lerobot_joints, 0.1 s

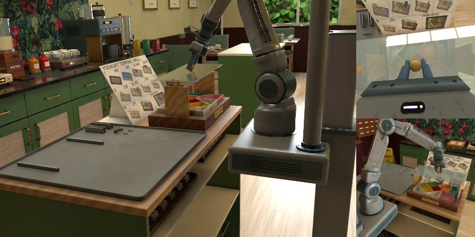R joints 16 18 -32 105 39 50 -69, 493 -302 238, 43 4 -90, 1 -100 -4, 29. Torso joints 537. Base. Camera -136 1302 493, 38 -88 -28, -92 -39 -4
{"j1.pos": 15.8, "j2.pos": 17.6, "j3.pos": -32.4, "j4.pos": 105.0, "j5.pos": 39.2, "j6.pos": 49.7, "j7.pos": -69.2, "grip.pos": 27, "t1.pos": 536.7, "forward.pos": 0.0, "left.pos": 0.0, "turn_left.pos": 0.0}

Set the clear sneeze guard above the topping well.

{"j1.pos": 15.9, "j2.pos": 17.6, "j3.pos": -32.3, "j4.pos": 105.1, "j5.pos": 39.4, "j6.pos": 49.5, "j7.pos": -69.4, "grip.pos": 15, "t1.pos": 536.9, "forward.pos": 0.0, "left.pos": 0.0, "turn_left.pos": 0.0}
